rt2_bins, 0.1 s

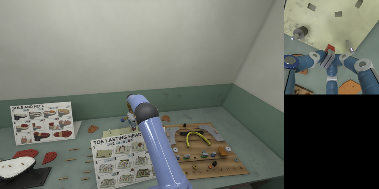R 634 103 112, -2 0 -100, 100 0 -2, 6, tips 0 -19 146, 5 4 144, -6 4 144. Base. Camera 28 137 808, 82 -14 -56, -16 -99 0

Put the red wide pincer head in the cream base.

0 130 144 127 128 128 128 255 128 128 128 128 128 128 128 128 128 128 128 128
